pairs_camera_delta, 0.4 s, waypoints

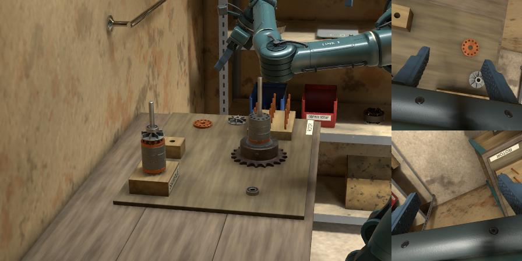R 481 -401 1985, 2 93 38, -45 35 -82, 110. L 75 -197 1877, -52 74 43, 22 -37 90, 74. Base. Camera 1579, -2 -93 -38

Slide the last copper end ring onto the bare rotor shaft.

R: position x=+0 y=+0 z=+0 rotation rx=-0.1 ry=+0.0 rz=+0.0 | L: position x=-43 y=+103 z=+120 rotation rx=-0.3 ry=-18.1 rz=-7.1
